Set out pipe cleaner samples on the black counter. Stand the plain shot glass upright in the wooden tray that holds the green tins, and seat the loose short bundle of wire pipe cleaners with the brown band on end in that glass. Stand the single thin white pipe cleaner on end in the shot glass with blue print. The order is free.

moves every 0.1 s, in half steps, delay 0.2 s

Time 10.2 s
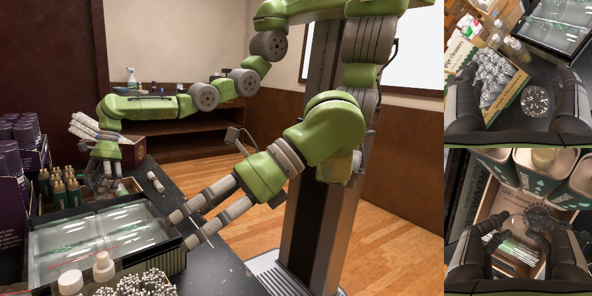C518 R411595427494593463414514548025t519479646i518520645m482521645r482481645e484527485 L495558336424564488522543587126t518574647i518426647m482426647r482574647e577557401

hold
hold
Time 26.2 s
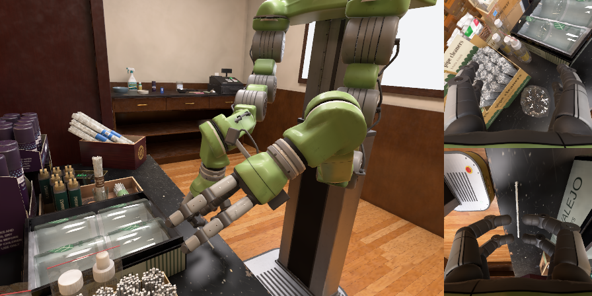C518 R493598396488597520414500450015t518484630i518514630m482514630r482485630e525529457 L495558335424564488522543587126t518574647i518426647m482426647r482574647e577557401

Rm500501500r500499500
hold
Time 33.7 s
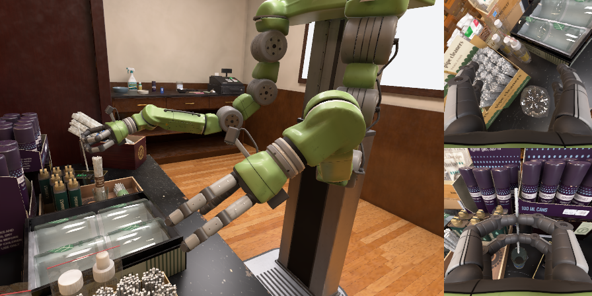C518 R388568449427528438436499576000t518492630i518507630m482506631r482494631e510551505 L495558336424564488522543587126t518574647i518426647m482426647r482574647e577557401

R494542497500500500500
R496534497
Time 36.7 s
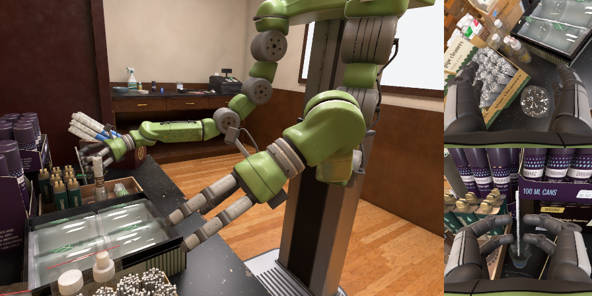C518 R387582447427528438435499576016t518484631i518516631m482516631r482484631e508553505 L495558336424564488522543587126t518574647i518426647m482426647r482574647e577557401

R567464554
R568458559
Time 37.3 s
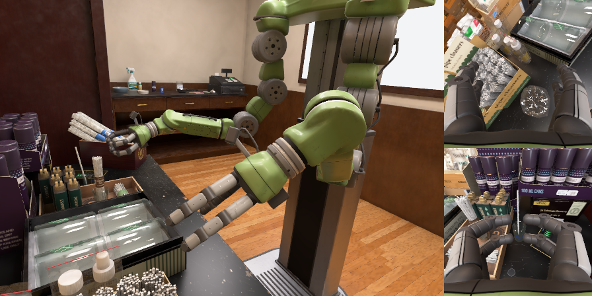C518 R406572463427528438435499576016t518484631i518516630m482516631r482484631e528557512 L495558336424564488522543587126t518574647i518426647m482426647r482574647e577557401

R512488512
R505494505
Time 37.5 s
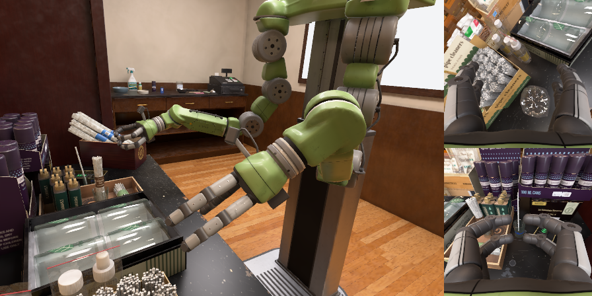C518 R411568467427528438435499576016t518484631i518516630m482516631r482484631e533557513 L495558336424564488522543587126t518574647i518426647m482426647r482574647e577557401

R502498502
hold
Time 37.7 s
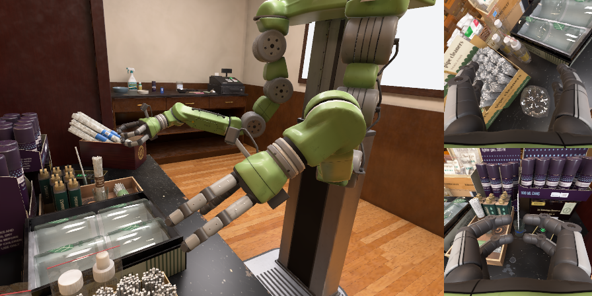C518 R412566468427528438435499576016t518484631i518516630m482516631r482484631e535557513 L495558336424564488522543587126t518574647i518426647m482426647r482574647e577557401

hold
hold
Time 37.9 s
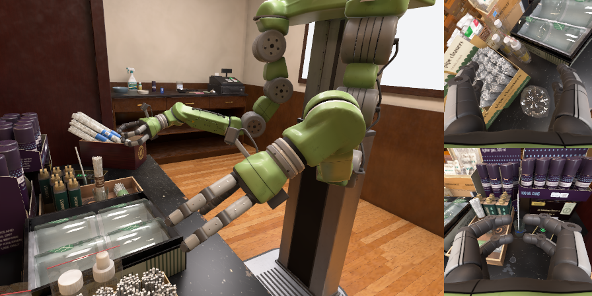C518 R412566468427528438435499576016t518484631i518516630m482516631r482484631e535557513 L495558336424564488522543587126t518574647i518426647m482426647r482574647e577557401

hold
hold
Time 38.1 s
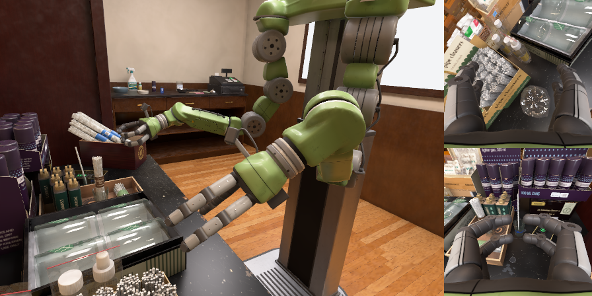C518 R412566468427528438435499576016t518484631i518516630m482516631r482484631e535557513 L495558336424564488522543587126t518574647i518426647m482426647r482574647e577557401

hold
hold
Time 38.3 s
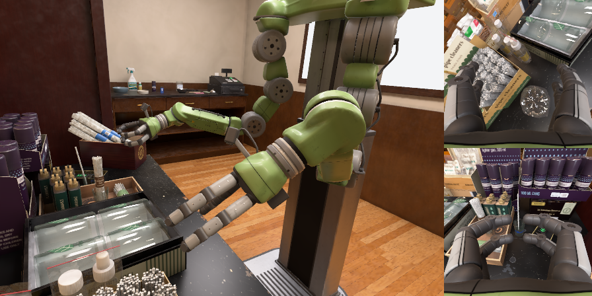C518 R412566468427528438435499576016t518484631i518516630m482516631r482484631e535557513 L495558336424564488522543587126t518574647i518426647m482426647r482574647e577557401

hold
hold
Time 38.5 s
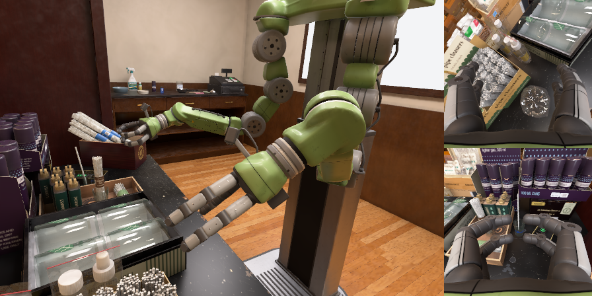C518 R412566468427528438435499576016t518484631i518516630m482516631r482484631e535557513 L495558336424564488522543587126t518574647i518426647m482426647r482574647e577557401

done
